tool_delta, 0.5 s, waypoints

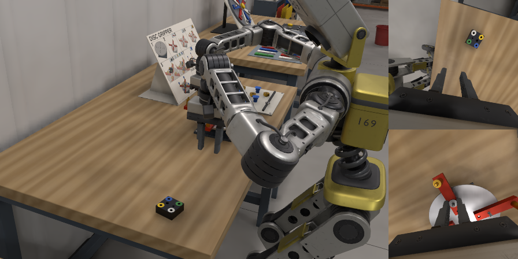R 60 580 1332, 0 100 0, 60 0 80, 18. L 62 498 890, 0 100 0, -93 0 37, 33. Base. Camera 662, 2 45 89, 100 -5 0

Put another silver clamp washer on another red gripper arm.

R499502491500500500512 L500500500500500500500 B500500500
